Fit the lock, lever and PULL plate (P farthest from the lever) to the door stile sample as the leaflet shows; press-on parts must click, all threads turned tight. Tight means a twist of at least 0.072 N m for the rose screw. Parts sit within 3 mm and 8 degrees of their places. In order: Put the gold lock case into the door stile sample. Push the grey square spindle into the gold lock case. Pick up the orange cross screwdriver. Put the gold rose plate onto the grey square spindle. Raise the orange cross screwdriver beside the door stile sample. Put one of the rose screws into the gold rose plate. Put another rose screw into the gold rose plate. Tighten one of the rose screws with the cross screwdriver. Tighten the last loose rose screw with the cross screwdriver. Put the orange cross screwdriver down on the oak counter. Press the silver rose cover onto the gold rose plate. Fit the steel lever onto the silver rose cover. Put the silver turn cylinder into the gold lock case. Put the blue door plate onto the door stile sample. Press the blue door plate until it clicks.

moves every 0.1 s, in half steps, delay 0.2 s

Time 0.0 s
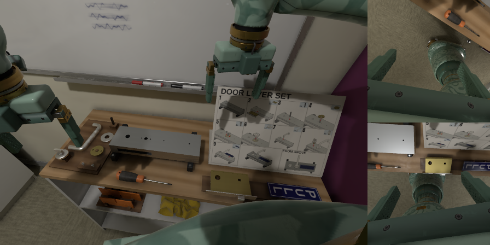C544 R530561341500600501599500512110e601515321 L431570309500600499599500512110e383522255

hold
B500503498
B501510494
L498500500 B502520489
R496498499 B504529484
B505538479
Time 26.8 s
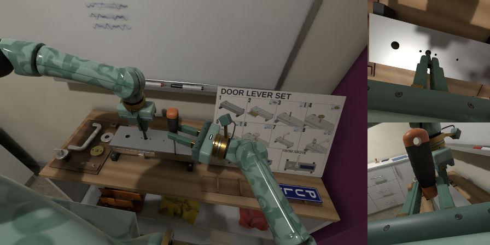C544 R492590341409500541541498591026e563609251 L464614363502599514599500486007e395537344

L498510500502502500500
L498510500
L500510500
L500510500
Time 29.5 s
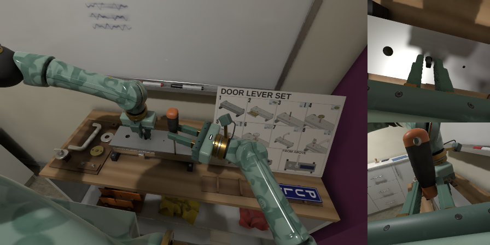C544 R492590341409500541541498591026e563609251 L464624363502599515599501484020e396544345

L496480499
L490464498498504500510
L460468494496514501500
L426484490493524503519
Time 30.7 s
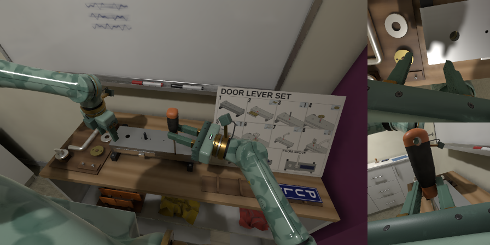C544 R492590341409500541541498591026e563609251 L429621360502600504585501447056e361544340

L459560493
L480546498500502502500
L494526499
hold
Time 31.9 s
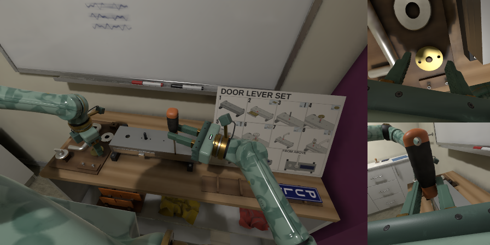C544 R492590341409500541541498591026e563609251 L414639358501600499576499435061e351556336

hold
L500500500500500500460
L500500500500500500460
L500500498500500500460
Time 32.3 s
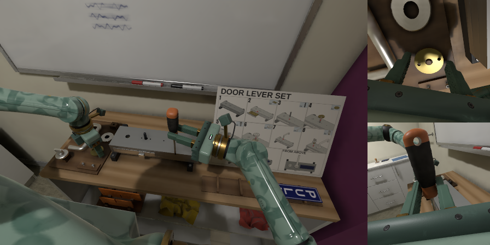C544 R492590341409500541541498591026e563609251 L414640358501600499576499435061e351557336

L500498498500500500490
L500498500500500500490
L500498500500500500490
hold
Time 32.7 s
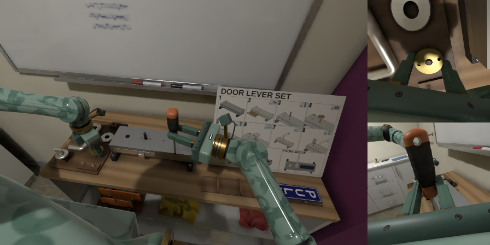C544 R492590341409500541541498591026e563609251 L414640358500600499576499435048e351557336

hold
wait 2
L502478498
L508452500
L518424502
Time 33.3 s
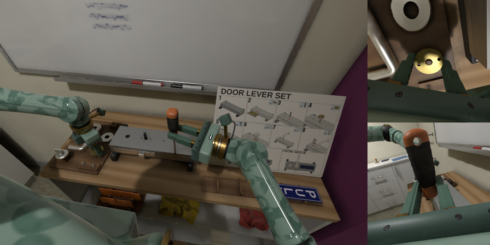C544 R492590341409500541541498591026e563609251 L414640358500600499576499435048e351557336

L530410502
L550414505500500500500
L570428507
L590454511500498500500
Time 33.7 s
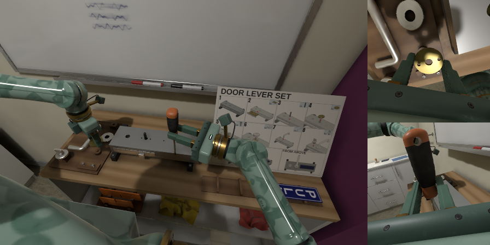C544 R492590341409500541541498591026e562609251 L421622358501600500576499435048e354546337

L601478513
L608492513500498500500
L606498512500498500500
L606500512
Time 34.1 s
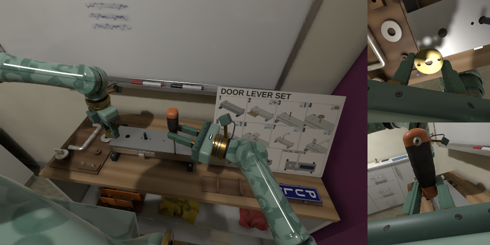C544 R492590341409500541541498591026e563609251 L438616360500600499577499436048e368542342

L598502511502498500500
L576508508
L552510507
L526506503
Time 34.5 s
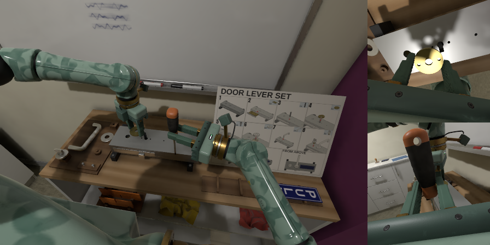C544 R492590341409500541541498591026e563609251 L461616363499600499578501437048e394544345

hold
hold
hold
hold
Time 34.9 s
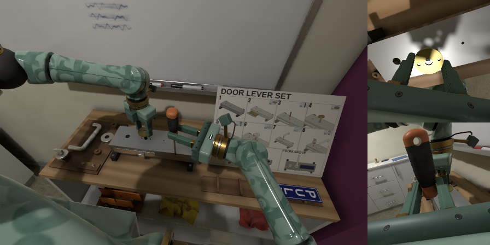C544 R492590341409500541541498591026e563609251 L464617363499600500578500437048e397545345

hold
L498502500
L498506500500502498500
L498510500
L498510500
L500510500
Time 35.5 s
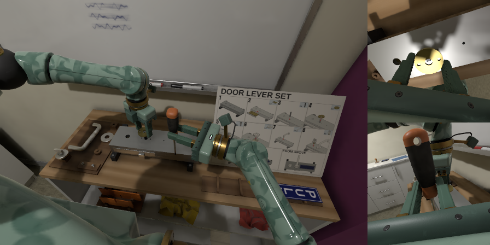C544 R492590341409500541541498591026e563609251 L464618363500600500577500436048e396546345

L500510498
L500510498
L500510498
L500510500
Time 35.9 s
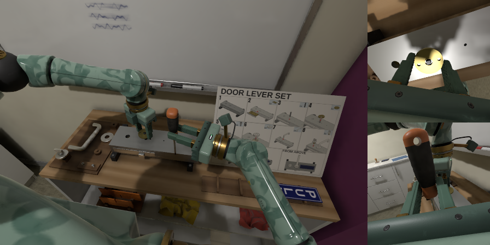C544 R492590341409500541541498591026e563609251 L464621363500600500577500436048e396547346

L500510500
L500510498
L498510498
L498510500
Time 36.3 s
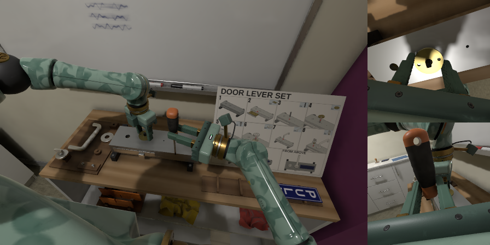C544 R492590341409500541541498591026e563609251 L464623363500600500577500436048e397549346

L500510500
L500510498
L500510498
hold
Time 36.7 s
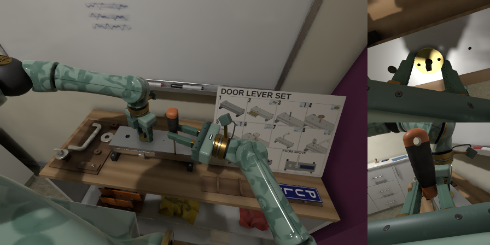C544 R492590341409500541541498591026e563609251 L464626363500600500577500436048e397550346

hold
hold
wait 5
L498498500500500500512
hold
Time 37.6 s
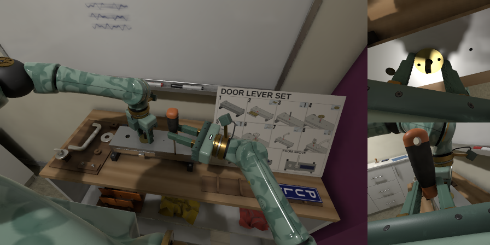C544 R492590341409500541541498591026e563609251 L464627363500600500577500436048e397551346

hold
hold
L500488500
L500466498
L481452492500510500492
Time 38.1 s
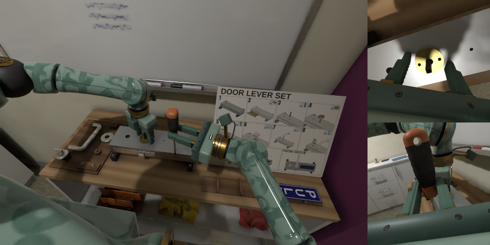C544 R492590341409500541541498591026e563609251 L464627363500600500577500436060e397551346

L441460477500530500500
L407478466500548500489
L386498457498560500500
L379508456498566500491
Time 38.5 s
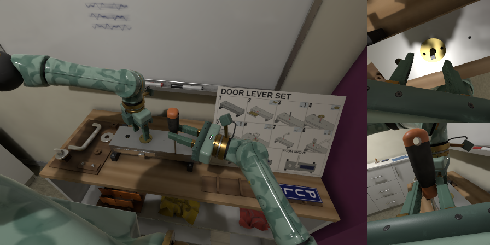C544 R493590341409500541541498591026e563609251 L459619361500600500571500429052e390546346

L375514453500568500500
L377516453500566502491
L377516453500566502500
L386526457498560502495
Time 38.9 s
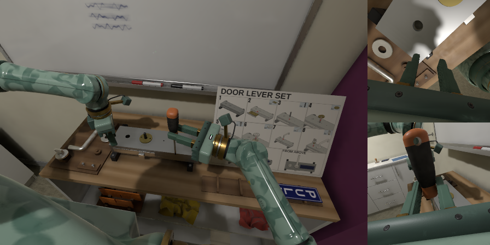C544 R492590341409500541541498591026e563609251 L431620352501600500526500403024e357550339

L404548463498548502500
L432562473500532502500
L463560484500516502500
L485544493
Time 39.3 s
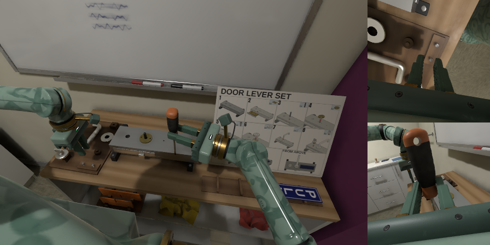C544 R492590341409500541541498591026e563609251 L411626345501600499490499400019e342555330

L494520499500500500500
hold
hold
hold
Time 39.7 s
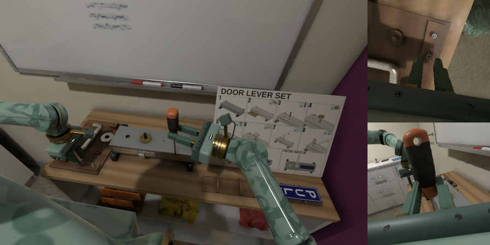C544 R492590341409500541541498591026e563609251 L406635343501600499483499401019e338560326

L502510498
L502520498
L500524498
L500520500
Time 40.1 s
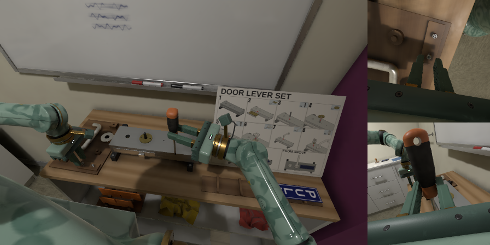C544 R492590341409500541541498591026e563609251 L406637343501600499483499401019e338561326

hold
hold
hold
L500500500500500500481
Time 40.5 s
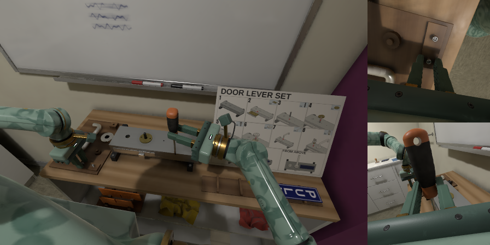C544 R492590341409500541541498591026e563609251 L406640343501600499483499401019e339563326

hold
hold
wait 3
L502476500
L508448502
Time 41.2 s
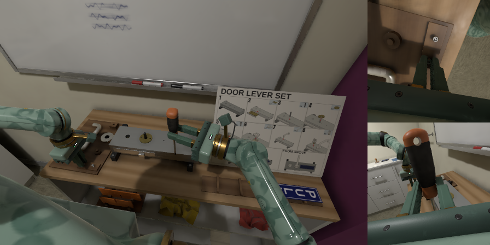C544 R492590341409500541541498591026e563609251 L406640343501600499483499401008e339563327

L523424507
L542416515
L566428526500500502500
L585452534
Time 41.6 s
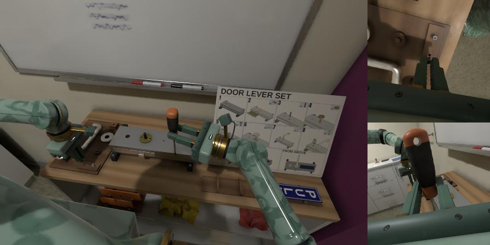C544 R492590341409500541541498591026e562609251 L408631344501600499483499401008e340558328

L598474539
L601490542500498500500
L603498543
L603500543502498498500
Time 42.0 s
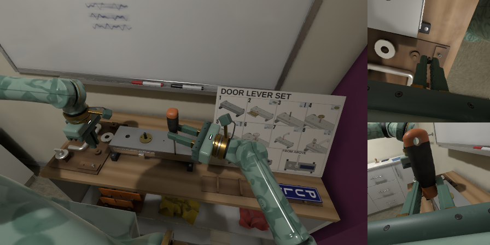C544 R492590341409500541541498591026e563609251 L425620350500600498483498401008e355552338

L601502542
L594504538
L573506530
L551508521500498498500
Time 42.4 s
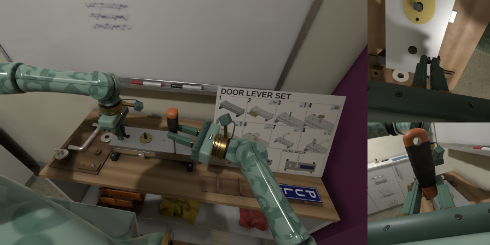C544 R492590341409500541541498591026e563609251 L447620359499600498485498401008e378552345

L526508512
hold
hold
hold
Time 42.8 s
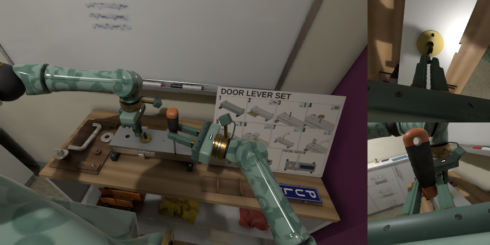C544 R492590341409500541541498591026e563609251 L459621363500600498485498401008e390554346

hold
L500500500
L502502500504500501500
L504504501506502501500
L504508501
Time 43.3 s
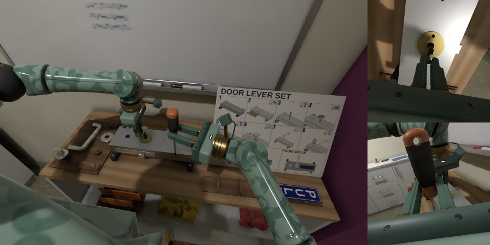C544 R492590341409500541541498591026e563609251 L459621364500600498485498401008e390554346

L500510498
L498510500
L498510500
L500512500
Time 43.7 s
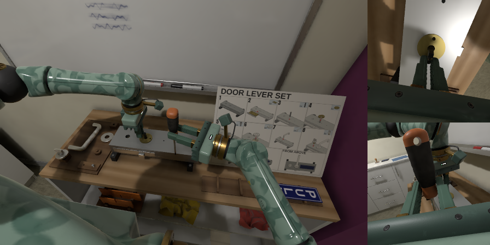C544 R492590341409500541541498591026e563609251 L459623364499600501485501401008e391556346

hold
hold
hold
hold
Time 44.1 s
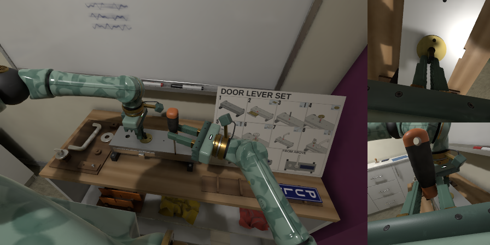C544 R492590341409500541541498591026e563609251 L459625364499600501485501401008e391557346

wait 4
L498498498500500500510
L498498498500500500509
hold
L500500500
L500492500
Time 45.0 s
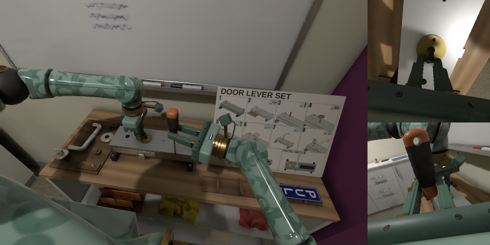C544 R492590341409500541541498591026e563609251 L459625364499600501485501401017e391557346

L498472498
L484460490
L454470474
L429486460
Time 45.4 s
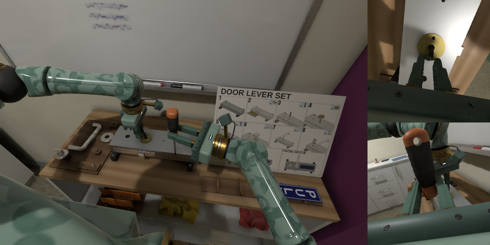C544 R492590341409500541541498591026e563609251 L459622363500600501485501401017e390555346

L416500453498500500500
L410508450498502500500
L411512448498502500500
L409514446
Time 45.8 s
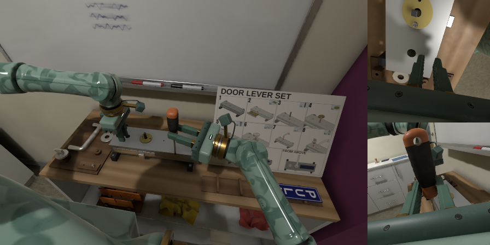C544 R492590341409500541541498591026e562609251 L444619356500600501484501401017e376551345

L411518448498502500500
L416528453
L432548463
L454560474498500502500
